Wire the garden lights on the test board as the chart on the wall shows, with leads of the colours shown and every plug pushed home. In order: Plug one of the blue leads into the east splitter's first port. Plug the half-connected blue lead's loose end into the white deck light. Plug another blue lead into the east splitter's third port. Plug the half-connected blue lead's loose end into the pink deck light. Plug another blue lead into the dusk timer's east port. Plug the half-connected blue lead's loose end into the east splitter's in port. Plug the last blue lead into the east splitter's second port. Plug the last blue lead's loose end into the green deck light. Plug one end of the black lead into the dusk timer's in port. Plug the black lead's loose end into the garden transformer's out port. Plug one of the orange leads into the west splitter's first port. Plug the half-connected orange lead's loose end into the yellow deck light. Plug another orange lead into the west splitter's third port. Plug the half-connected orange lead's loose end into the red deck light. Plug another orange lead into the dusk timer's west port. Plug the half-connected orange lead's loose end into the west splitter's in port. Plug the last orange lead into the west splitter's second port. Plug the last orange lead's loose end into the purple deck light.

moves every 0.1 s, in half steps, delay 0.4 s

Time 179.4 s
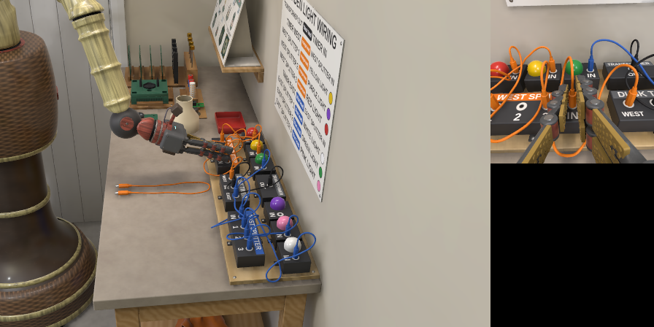C531 R492697580593535514515498401011e384583606

hold
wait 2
R493496502
R480492499
R460484495
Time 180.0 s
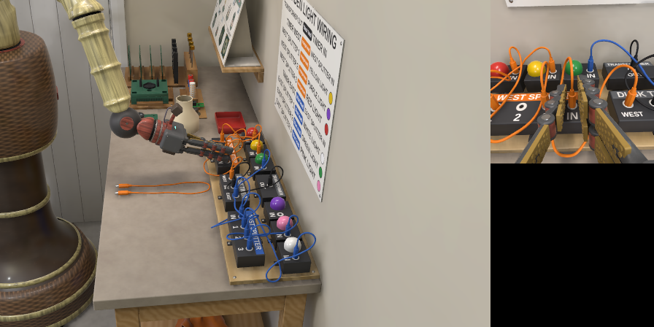C531 R492696580593535514515498401019e384583606

R437470492499500504500
R422456491501500514500
R418442490501498530500
R422442498504496542500
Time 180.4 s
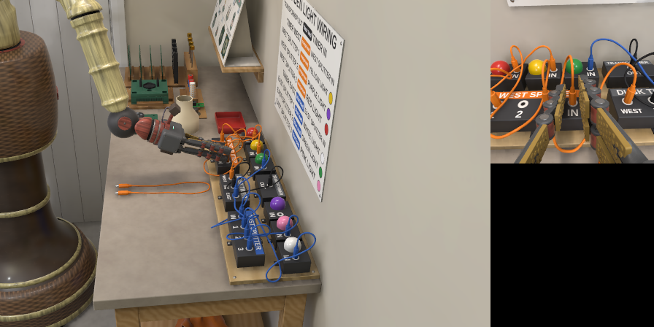C531 R488696579593535513515498401019e382581605

R419450514507496552500
R412470531508496556500
R410482543508494556500
R408496552507492558500
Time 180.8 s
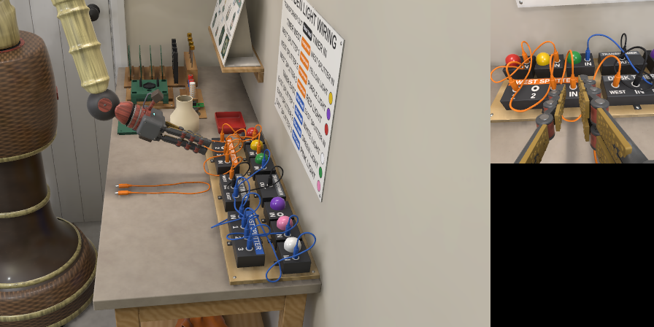C531 R473686578585550514516502401019e373562606

R409506554504492558500
R409514554500492557500
R409522554494492555500
R413528555487492554500
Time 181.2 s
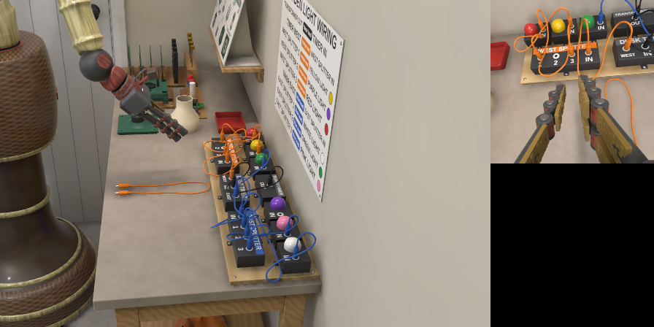C531 R455682585561577520516514402019e368543612

R420538553480492553500
R429540548475494547500
R443538541474496538500
R456528531476498529500
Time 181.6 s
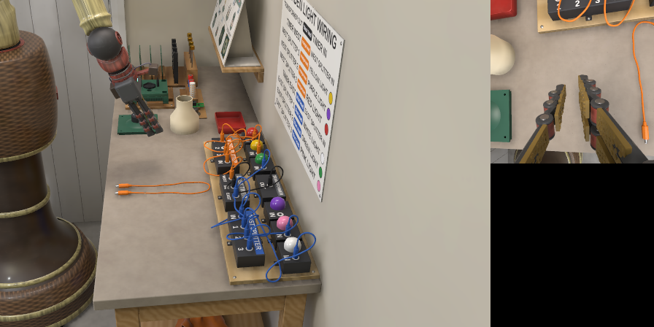C531 R437687596528594520515516402019e370535620

R469520521483500520500
R481510513490500512500
R491504505
hold
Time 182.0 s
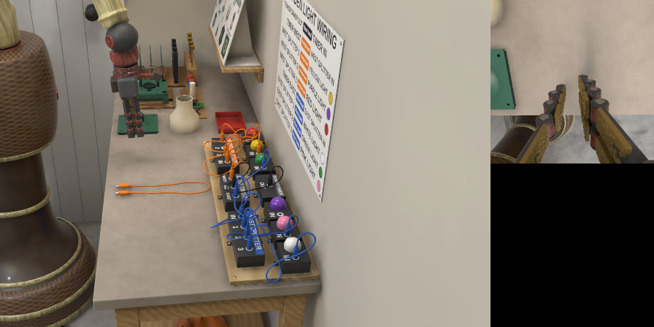C531 R425695604501600504515504401019e377535629

hold
hold
B500499500
B498492500
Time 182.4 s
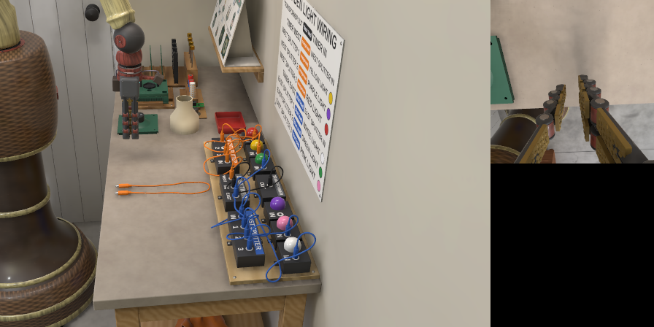C531 R423697606495600500515501401019e379536631

B496482500
B494472500
R497498495500500500500 B493463500
B492456500
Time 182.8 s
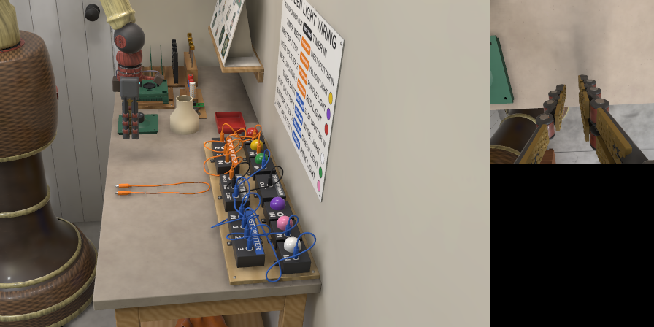C531 R423696605495600500515500401019e380536630

B491452500
B490450500
B490450500
B490453499
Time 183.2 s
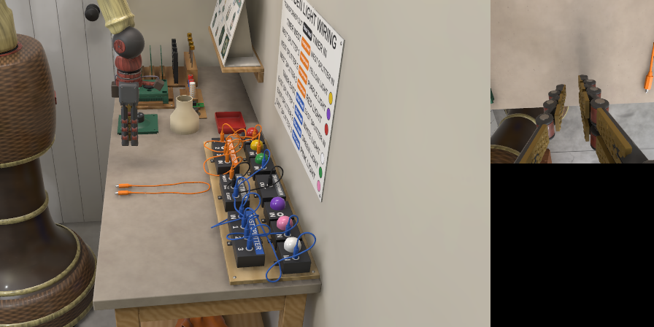C531 R425696591495600499515500401019e382536616

R497496503 B491458499
B493466500
B496476500
B498487500
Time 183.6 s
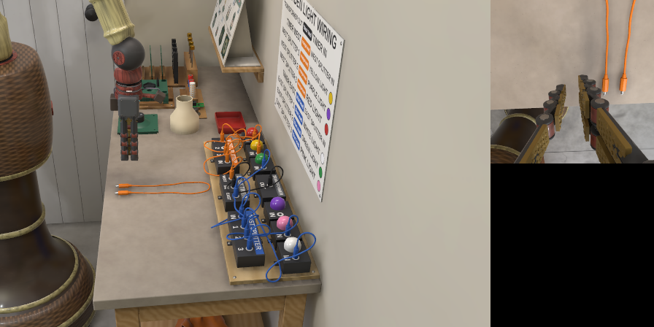C531 R428697571495600500515500401019e385536596

hold
hold
hold
hold
